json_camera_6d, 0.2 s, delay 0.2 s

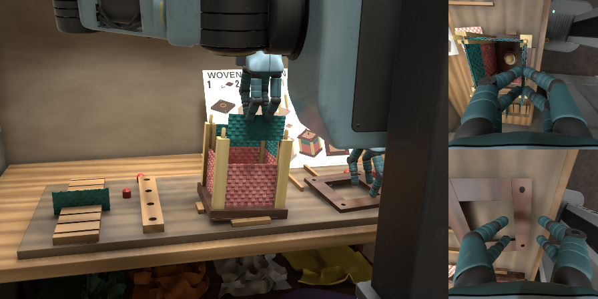R 316 75 969, -1 95 30, 33 29 -90, 46, tips 19 -31 131, 19 31 131, -19 31 131, -19 -31 131. L 65 -69 857, -4 93 36, 24 35 -90, 0, tips 18 6 130, 19 -7 131, -19 -8 130, -19 6 131. Base. Camera 414, 0 -96 -28
{"right": {"position": [0.316, 0.075, 0.969], "rotation": [0.944, -0.092, 0.316, 0.329, 0.291, -0.899], "gripper": 0.046, "thumb": [0.019, -0.031, 0.131], "index": [0.019, 0.031, 0.131], "middle": [-0.019, 0.031, 0.131], "ring": [-0.019, -0.031, 0.131]}, "left": {"position": [0.065, -0.069, 0.857], "rotation": [0.970, -0.050, 0.239, 0.241, 0.354, -0.903], "gripper": 0.000, "thumb": [0.018, 0.006, 0.130], "index": [0.019, -0.007, 0.131], "middle": [-0.019, -0.008, 0.130], "ring": [-0.019, 0.006, 0.131]}, "base": [0.000, 0.000, 0.000]}

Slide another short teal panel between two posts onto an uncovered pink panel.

{"right": {"position": [0.316, 0.075, 0.969], "rotation": [0.944, -0.092, 0.315, 0.329, 0.291, -0.899], "gripper": 0.046, "thumb": [0.019, -0.031, 0.131], "index": [0.019, 0.031, 0.131], "middle": [-0.019, 0.031, 0.131], "ring": [-0.019, -0.031, 0.131]}, "left": {"position": [0.064, -0.057, 0.860], "rotation": [0.970, -0.051, 0.239, 0.241, 0.355, -0.903], "gripper": 0.000, "thumb": [0.018, -0.006, 0.124], "index": [0.019, 0.014, 0.118], "middle": [-0.019, 0.014, 0.117], "ring": [-0.019, -0.013, 0.120]}, "base": [0.000, 0.000, 0.000]}
